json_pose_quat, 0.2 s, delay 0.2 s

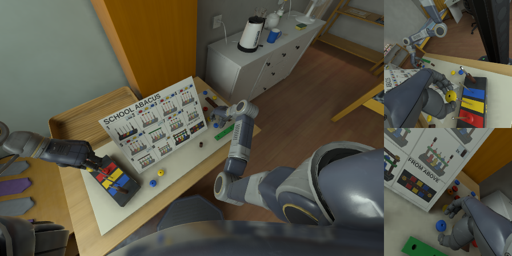R 509 -237 49, 0 0 -100, 91 41 0, 46, tips 15 17 124, 24 77 126, 6 77 125, -10 40 66, -21 39 60. L 317 302 207, 0 0 -100, 15 99 0, 22, tips 15 -28 124, 24 -64 125, 5 -64 125, -10 -43 56, -22 -42 51. Base. Head -11 57. Camera 101 -12 690, 53 -11 -84, -20 -98 0
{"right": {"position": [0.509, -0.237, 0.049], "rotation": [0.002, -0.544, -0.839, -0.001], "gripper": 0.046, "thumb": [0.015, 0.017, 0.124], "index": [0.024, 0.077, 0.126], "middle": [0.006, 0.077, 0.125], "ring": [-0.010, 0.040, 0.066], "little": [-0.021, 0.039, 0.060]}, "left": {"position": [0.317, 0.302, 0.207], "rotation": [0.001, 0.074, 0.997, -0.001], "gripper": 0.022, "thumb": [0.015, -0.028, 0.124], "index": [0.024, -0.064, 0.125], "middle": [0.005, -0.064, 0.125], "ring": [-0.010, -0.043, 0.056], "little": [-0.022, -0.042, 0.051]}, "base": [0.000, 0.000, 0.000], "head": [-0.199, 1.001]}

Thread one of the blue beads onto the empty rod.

{"right": {"gripper": 0.045}, "left": {"position": [0.317, 0.302, 0.191], "rotation": [0.000, 0.074, 0.997, -0.002], "gripper": 0.007, "thumb": [0.016, -0.042, 0.120], "index": [0.023, -0.058, 0.123], "middle": [0.006, -0.056, 0.122], "little": [-0.022, -0.042, 0.050]}, "head": [-0.202, 1.001]}
